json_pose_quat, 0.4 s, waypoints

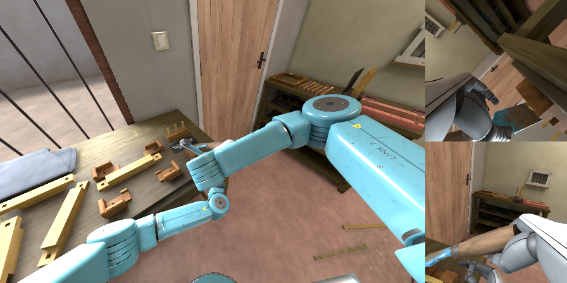R 496 -92 187, 57 10 -82, 41 -89 17, 0, tips 15 46 121, 21 54 124, 4 52 123. L 559 -55 96, 87 48 5, -48 88 0, 29, tips 15 -17 124, 15 -77 125, 6 -44 74. Base. Head -9 43. Camera 148 -13 575, 72 -11 -68, -15 -99 0
{"right": {"position": [0.496, -0.092, 0.187], "rotation": [0.019, 0.925, 0.230, 0.303], "gripper": 0.000, "thumb": [0.015, 0.046, 0.121], "index": [0.021, 0.054, 0.124], "middle": [0.004, 0.052, 0.123]}, "left": {"position": [0.559, -0.055, 0.096], "rotation": [0.702, -0.173, 0.667, 0.180], "gripper": 0.029, "thumb": [0.015, -0.017, 0.124], "index": [0.015, -0.077, 0.125], "middle": [0.006, -0.044, 0.074]}, "base": [0.000, 0.000, 0.000], "head": [-0.151, 0.749]}

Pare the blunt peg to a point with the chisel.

{"right": {"position": [0.496, -0.091, 0.187], "thumb": [0.017, 0.059, 0.116], "index": [0.020, 0.043, 0.120], "middle": [0.004, 0.049, 0.122]}, "left": {"position": [0.543, -0.065, 0.112], "rotation": [0.802, -0.121, 0.560, 0.171], "gripper": 0.030, "index": [0.015, -0.078, 0.126]}}
